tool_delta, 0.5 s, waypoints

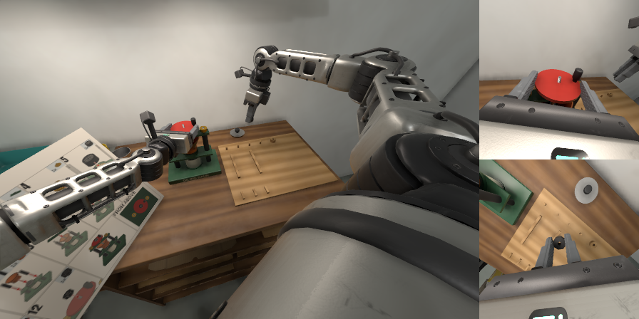R 40 325 573, -19 98 8, 38 0 92, 22. L -188 302 464, 10 17 98, 100 0 -10, 81. Base. Head -44 44. Camera 501, 0 69 72, 100 0 0

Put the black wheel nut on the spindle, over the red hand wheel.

R629378451514500437478 L500500500500500500480 B500500500
